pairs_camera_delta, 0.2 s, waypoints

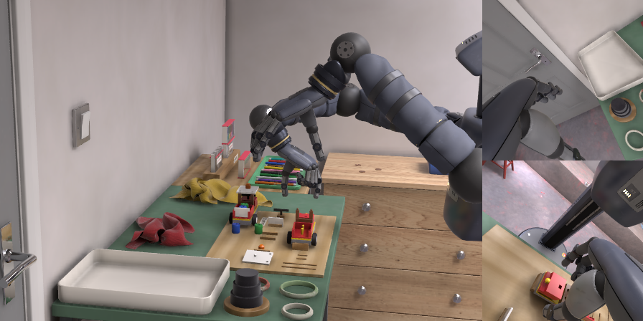R 159 84 2104, -2 97 24, 99 6 -15, 45, tips 15 4 125, 15 84 125, 6 43 74, -10 40 66, -21 39 60. L 90 -12 1513, -2 97 24, 100 3 -5, 96, tips 15 12 123, 21 -106 124, 4 -106 125, -13 -107 122, -28 -104 102. Camera 1550, 2 -97 -24

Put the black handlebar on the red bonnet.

R: position x=-9 y=-5 z=+22 rotation rx=+0.1 ry=+0.1 rz=+0.0 grip=-3 thumb thumb_x=+0 thumb_y=-1 thumb_z=+0 index index_x=+0 index_y=-1 index_z=+0 middle middle_x=+0 middle_y=+0 middle_z=+0 ring ring_x=+0 ring_y=+0 ring_z=+0 little little_x=+0 little_y=+0 little_z=+0 | L: position x=+0 y=+0 z=+0
